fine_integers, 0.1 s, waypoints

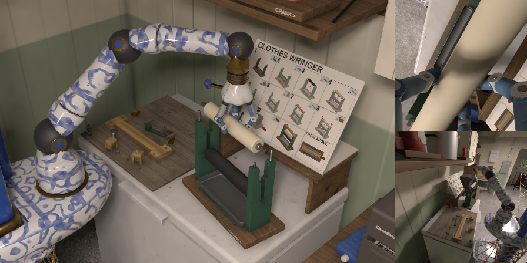R 461 -349 310, -1 1 -100, 99 -16 -1, 44, tips 0 -37 147, 21 17 144, -20 18 144. Base. Camera -438 -1190 1121, 55 62 -56, 74 -67 -1
46062,-34872,30968,-23887,-20234,18,4430,0,-3655,14704,2083,1742,14407,-2015,1760,14439,0,0,0

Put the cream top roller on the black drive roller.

46074,-34912,28446,-23998,-20235,63,2977,0,-1805,14093,1256,692,13987,-1118,627,13913,7,6,0
